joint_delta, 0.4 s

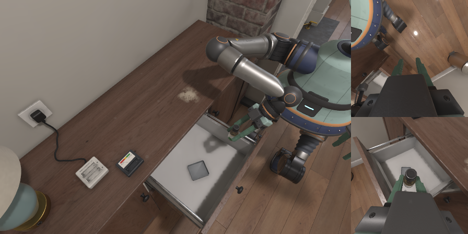R joints 108 32 -100 125 -112 107 -56, 441 -179 267, 55 -40 -73, -59 -81 0, 31. L joints 115 37 -81 113 118 -103 -134, 332 123 347, 0 0 -100, 58 82 0, 35. Torso joints 144. Camera 842 -100 932, -41 -38 -83, -63 78 -4

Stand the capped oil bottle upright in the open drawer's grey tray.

R501507370446435386507469 L499504500504502499501501 T501
